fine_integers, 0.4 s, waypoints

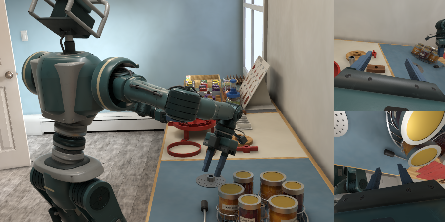R 174 -493 125, -46 9 -88, -20 -98 1, 46. L 499 -134 170, 25 -96 -10, -97 -26 0, 92. Base. Camera -840 -1188 699, 73 63 -28, 64 -77 -5
17444,-49347,12504,-29896,3058,7527,4579,49919,-13449,17039,14769,-11391,13429,9229,0,0,0

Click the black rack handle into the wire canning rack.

17043,-47145,7532,-30467,-6978,9993,4579,49932,-13466,17035,14765,-11390,13426,9229,3,2,-1
